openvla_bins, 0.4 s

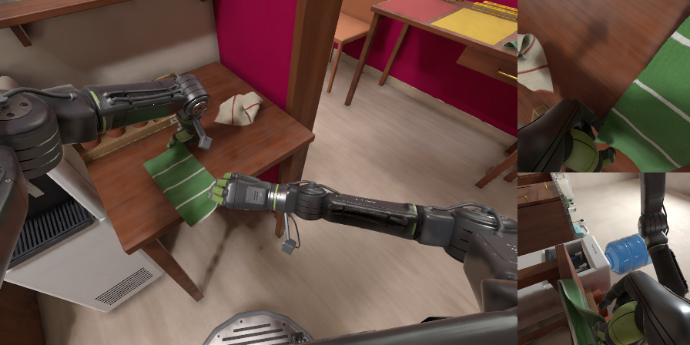R -100 55 593, -68 -4 73, -72 -15 -68, 8, tips 15 31 125, 15 63 125, 7 44 72, -10 40 66, -22 39 58. L -238 -78 696, -78 41 48, -50 7 -87, 8, tips 15 -31 124, 15 -63 126, 6 -44 74, -10 -40 66, -22 -39 58. Base. Head -8 52. Camera 533, 0 -61 -79

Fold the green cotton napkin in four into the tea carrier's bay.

143 125 124 123 123 138 29 128 127 128 128 130 128 128 128 129 128 128 128 129 128 129 136 116 126 130 129 127 28 128 129 128 128 127 128 128 128 128 128 128 128 128 129 129 128 128 128 128 128
